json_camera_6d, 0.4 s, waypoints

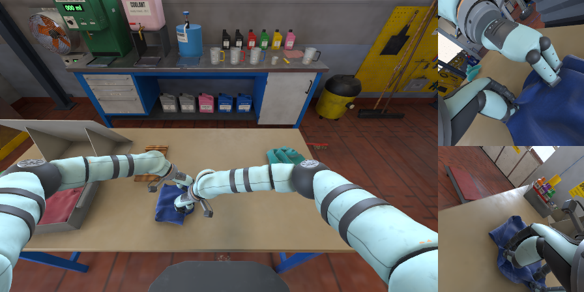R -129 250 645, 0 69 72, -100 0 0, 0, tips 14 37 102, 18 48 104, 4 49 104. L -132 189 704, 0 69 72, -100 0 0, 0, tips 15 -38 102, 18 -50 105, 4 -49 105. Base. Head 0 45. Camera 1503, 0 -69 -72
{"right": {"position": [-0.129, 0.250, 0.645], "rotation": [0.003, 0.724, -0.690, -1.000, 0.000, -0.004], "gripper": 0.000, "thumb": [0.014, 0.037, 0.102], "index": [0.018, 0.048, 0.104], "middle": [0.004, 0.049, 0.104]}, "left": {"position": [-0.132, 0.189, 0.704], "rotation": [0.001, 0.723, -0.691, -1.000, 0.001, -0.001], "gripper": 0.000, "thumb": [0.015, -0.038, 0.102], "index": [0.018, -0.050, 0.105], "middle": [0.004, -0.049, 0.105]}, "base": [0.000, 0.000, 0.000], "head": [0.001, 0.785]}

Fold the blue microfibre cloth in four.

{"right": {"position": [-0.129, 0.247, 0.640], "rotation": [0.012, 0.723, -0.691, -1.000, 0.007, -0.010], "gripper": 0.000, "thumb": [0.018, 0.065, 0.085], "index": [0.016, 0.026, 0.093], "middle": [0.004, 0.039, 0.099]}, "left": {"position": [-0.134, 0.185, 0.700], "rotation": [0.010, 0.722, -0.692, -1.000, 0.007, -0.006], "gripper": 0.000, "thumb": [0.018, -0.064, 0.085], "index": [0.017, -0.028, 0.093], "middle": [0.004, -0.038, 0.099]}, "base": [0.000, 0.000, 0.000], "head": [0.001, 0.785]}
